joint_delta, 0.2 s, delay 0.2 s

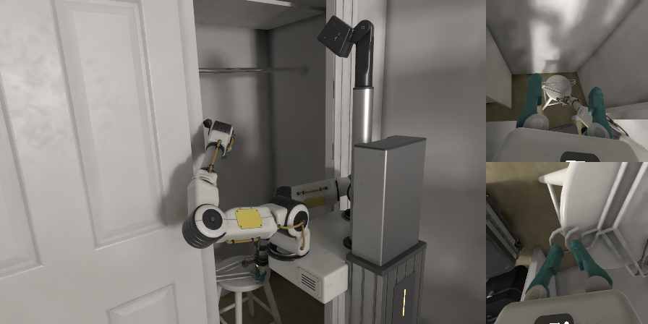R joints -45 94 -29 72 -100 -20 -118, 479 -22 486, 21 0 -98, 98 0 21, 12. L joints 95 85 141 129 109 -66 -151, 394 202 1134, 79 -38 -49, -37 -92 11, 72. Torso joints 536. Camera -565 750 1349, 81 -55 -23, -57 -82 -5

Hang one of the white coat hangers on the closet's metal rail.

R507562472420471468566500 L500500499501500500500500
